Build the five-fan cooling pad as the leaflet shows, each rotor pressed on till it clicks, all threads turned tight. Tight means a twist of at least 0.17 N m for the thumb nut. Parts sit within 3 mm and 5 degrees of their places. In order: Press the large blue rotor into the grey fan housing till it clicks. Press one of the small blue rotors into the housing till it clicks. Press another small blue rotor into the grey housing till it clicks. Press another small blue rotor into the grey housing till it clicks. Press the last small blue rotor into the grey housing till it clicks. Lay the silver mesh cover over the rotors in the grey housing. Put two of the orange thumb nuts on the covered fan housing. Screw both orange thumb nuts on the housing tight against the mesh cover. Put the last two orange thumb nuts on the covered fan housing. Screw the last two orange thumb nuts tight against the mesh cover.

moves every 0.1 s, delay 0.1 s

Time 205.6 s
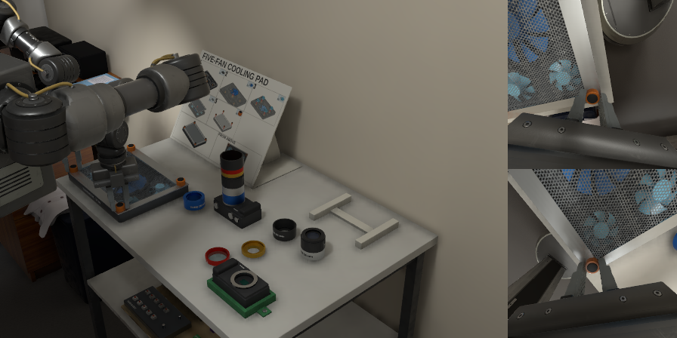C531 R407729584500600500594500534024e457634563 L364729635500600500403500477023e321623660

R501497500 L500497499
R500493499 L499493499
R497477497500499500500 L498477497500501500500
R494458494500498500500 L495459494500502500500
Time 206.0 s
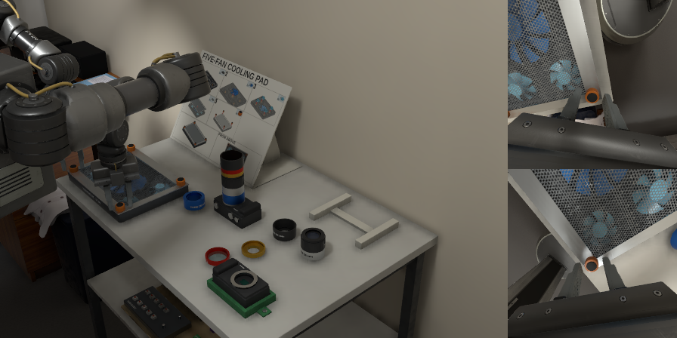C531 R407728584500600500594500533038e457633563 L363728635500600500403500477038e321623660

R486444485500495500500 L487444485500505500500
R479440476500493500500e487436506 L479440476500507500500e485454496
R477448472500494499500e483439506 L476448473500506500500e487457495
R480459475500496499500e482447504 L479459476
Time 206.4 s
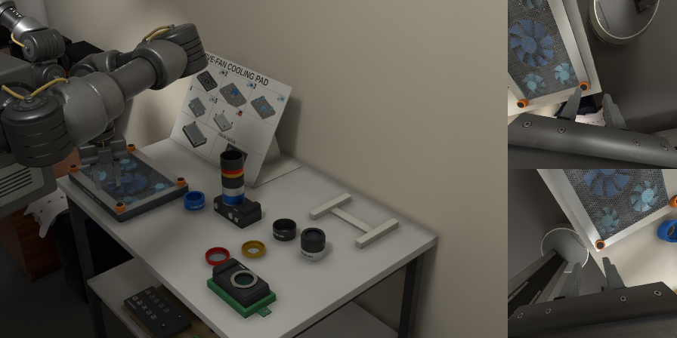C531 R402707578500600501592500539038e457618564 L359707629501600500401501484038e316609659

R487477484e489472501 L486478485500501501500
hold
hold
R500501501 L501500501
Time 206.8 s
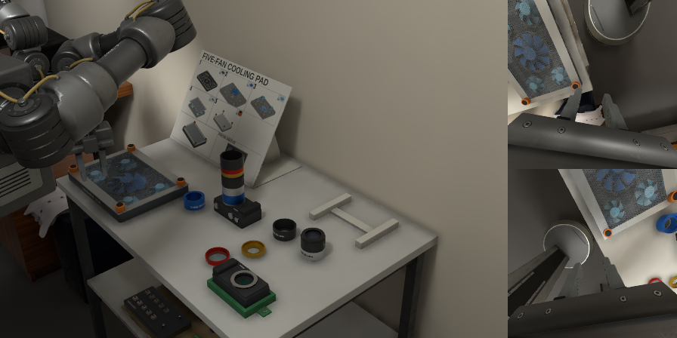C531 R397699572500600501591499541038e451604564 L354699623500600500401500486038e314600658

R499500500
hold
hold
hold
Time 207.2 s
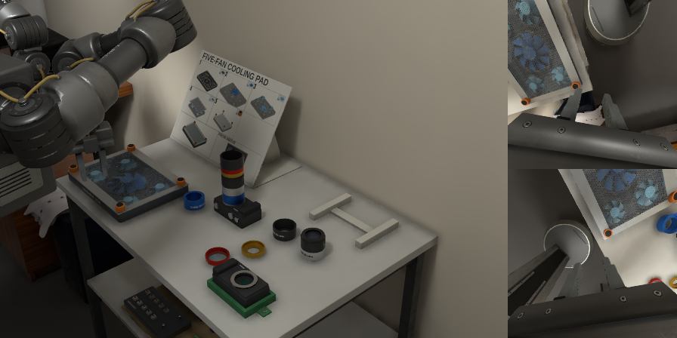C531 R397699572500600500591500541038e451604564 L354699623500600500401500486038e314600658

hold
hold
hold
hold
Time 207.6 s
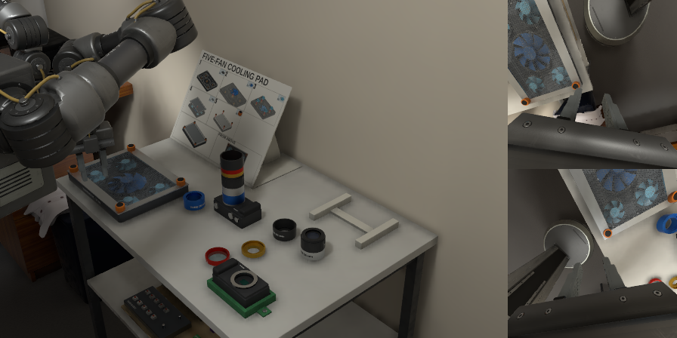C531 R397699572500600500591500541038e451604564 L354699624500600500401500486038e314600658

hold
hold
hold
hold
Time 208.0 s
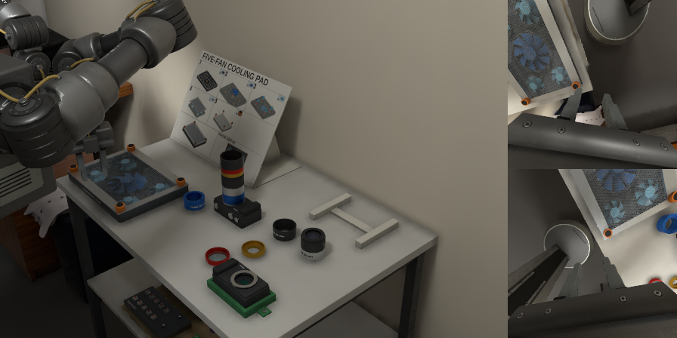C531 R397699572500600500591500541038e451604564 L354699624500600500401500486038e314600658

hold
hold
hold
hold
